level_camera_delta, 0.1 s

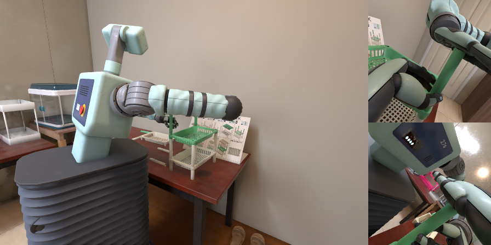R -89 224 898, -47 88 2, -88 -47 3, 25, tips 47 87 62, 22 120 82, 4 129 86. L -64 245 911, 14 30 -95, -99 3 -13, 12, tips 14 -26 104, 21 -50 106, 5 -50 105. Base. Camera 1109, 0 24 97, 100 -2 0

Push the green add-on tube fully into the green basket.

R501507501500500501501t500499500i500500500m500501499 L500504500500500500488t500484495i498509497m500506497 B500500500
